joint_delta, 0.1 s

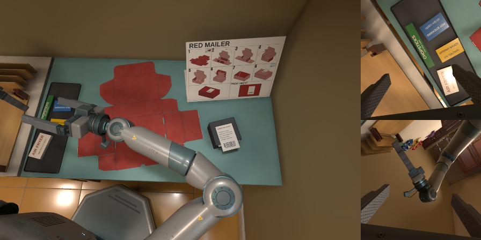R joints 105 29 -90 118 1 11 -35, 440 174 1158, -17 98 -4, -75 -11 66, 128. L joints 155 74 -131 118 114 -102 41, 419 456 999, 0 0 -100, 0 -100 0, 128. Torso joints 541. Base. Camera 395 -320 1759, 31 15 -94, 44 -90 0

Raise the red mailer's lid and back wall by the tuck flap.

R504525504495351656354500 B500500500
